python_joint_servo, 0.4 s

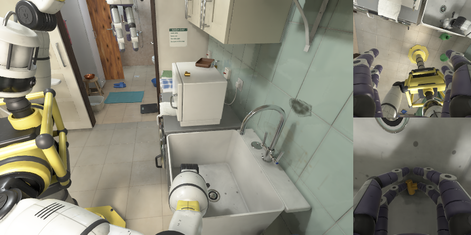R joints 101 49 -122 106 87 -64 160, 670 -391 26, 5 -1 -100, -22 -97 0, 8, tips 29 -19 231, 29 15 230, -29 29 234, -29 -30 234. L joints 161 -1 -138 48 -13 115 -65, 564 93 881, 0 0 -100, -16 -99 0, 202, tips 29 117 235, 29 -117 235, -29 -117 234, -29 117 235. Torso joints 448. Camera 335 -835 1059, 40 72 -57, 87 -49 0
right.servo_j([1.764, 0.853, -2.125, 1.855, 1.515, -1.117, 2.790])
right.gripper.move(0.008)
right.move_thumb(0.029, -0.019, 0.231)
right.move_index(0.029, 0.015, 0.230)
right.move_middle(-0.029, 0.029, 0.234)
right.move_ring(-0.029, -0.030, 0.234)
left.servo_j([2.813, -0.024, -2.417, 0.846, -0.228, 2.008, -1.131])
left.gripper.move(0.202)
left.move_thumb(0.029, 0.117, 0.235)
left.move_index(0.029, -0.117, 0.235)
left.move_middle(-0.029, -0.117, 0.234)
left.move_ring(-0.029, 0.117, 0.235)
torso.move(0.448)

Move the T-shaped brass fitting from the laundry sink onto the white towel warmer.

right.servo_j([1.772, 0.857, -2.120, 1.861, 1.521, -1.127, 2.780])
right.gripper.move(0.006)
right.move_thumb(0.029, -0.018, 0.231)
right.move_middle(-0.029, 0.014, 0.229)
right.move_ring(-0.029, -0.014, 0.229)
left.servo_j([2.814, -0.024, -2.417, 0.848, -0.228, 2.008, -1.131])
